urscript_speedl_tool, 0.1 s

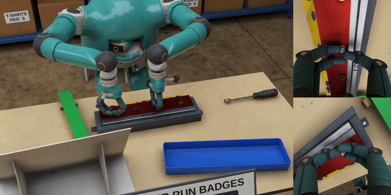R -135 960 1087, 1 100 0, -94 1 34, 0, tips 0 -10 130, 12 0 127, -12 11 131. L 35 961 1133, 1 100 0, 17 0 -99, 0, tips 0 10 129, 12 -10 131, -12 1 126. Base. Camera 1021, 0 63 78, 100 1 0

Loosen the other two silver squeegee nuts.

speedl(in_tool([-0.001, -0.013, 0.002, 0.00, 0.01, -2.03]), a=5) # right
rq_move(255) # right
set_thumb([0.000, 0.000, 0.000]) # right
set_index([0.000, 0.000, 0.000]) # right
set_middle([0.000, -0.009, -0.003]) # right
speedl(in_tool([0.000, 0.014, 0.004, 0.01, 0.01, -2.08]), a=5) # left
rq_move(255) # left
set_thumb([0.000, 0.000, 0.000]) # left
set_index([0.000, 0.000, 0.000]) # left
set_middle([0.000, 0.000, 0.000]) # left
set_base([0.000, 0.000, 0.00])
